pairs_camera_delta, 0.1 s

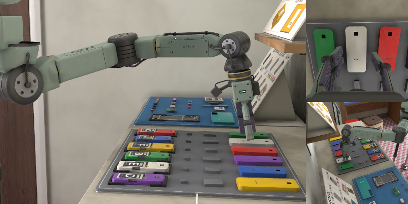R 268 82 1299, 19 97 16, -12 19 -97, 66. Base. Camera 369, 1 -98 -19

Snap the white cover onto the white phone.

position x=+0 y=+4 z=+2 rotation rx=+0.0 ry=-0.5 rz=-0.1 | base forward=+0 left=+0 turn_left=+0.0
